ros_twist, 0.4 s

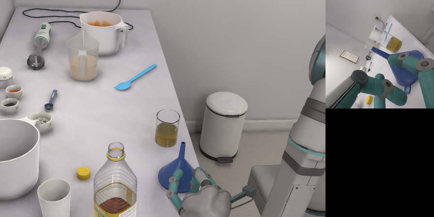R 345 -37 101, 9 -100 0, 0 0 -100, 42, tips 0 34 123, 25 14 179, -25 14 179. Camera 572 697 776, -16 -82 -55, -99 14 8

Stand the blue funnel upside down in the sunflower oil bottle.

twist: {linear: {x: 0.006, y: -0.081, z: -0.022}, angular: {x: 0.00, y: 0.00, z: 0.00}}
gripper: {position: 0.041}
thumb: {thumb_x: 0.000, thumb_y: 0.000, thumb_z: 0.002}
index: {index_x: 0.000, index_y: 0.000, index_z: 0.000}
middle: {middle_x: 0.000, middle_y: 0.000, middle_z: 0.000}
